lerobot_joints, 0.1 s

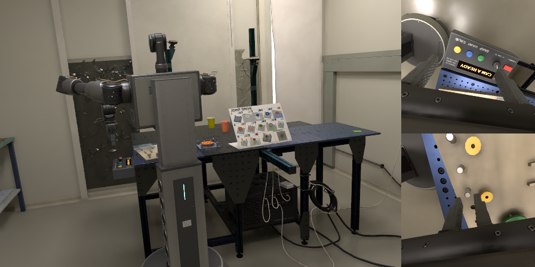R joints 89 10 -115 119 -68 -12 106, 379 -94 75, 0 0 -100, 100 1 0, 21. L joints 102 40 -117 128 -69 -4 85, 413 265 148, 0 0 -100, 100 0 0, 102. Torso joints 783. Base. Camera -1632 426 574, 92 -34 -20, -36 -93 -7
{"right_j1.pos": 89.2, "right_j2.pos": 9.9, "right_j3.pos": -115.0, "right_j4.pos": 119.2, "right_j5.pos": -68.2, "right_j6.pos": -12.5, "right_j7.pos": 106.3, "right_grip.pos": 19, "left_j1.pos": 101.8, "left_j2.pos": 39.5, "left_j3.pos": -116.9, "left_j4.pos": 127.8, "left_j5.pos": -69.2, "left_j6.pos": -4.3, "left_j7.pos": 85.3, "left_grip.pos": 92, "t1.pos": 783.5, "forward.pos": 0.0, "left.pos": 0.0, "turn_left.pos": 0.0}

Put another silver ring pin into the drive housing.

{"right_j1.pos": 86.5, "right_j2.pos": 9.8, "right_j3.pos": -116.3, "right_j4.pos": 117.1, "right_j5.pos": -67.3, "right_j6.pos": -14.9, "right_j7.pos": 104.3, "right_grip.pos": 19, "left_j1.pos": 101.8, "left_j2.pos": 39.6, "left_j3.pos": -116.9, "left_j4.pos": 127.8, "left_j5.pos": -69.2, "left_j6.pos": -4.3, "left_j7.pos": 85.3, "left_grip.pos": 92, "t1.pos": 783.6, "forward.pos": -0.2, "left.pos": 0.0, "turn_left.pos": 0.0}
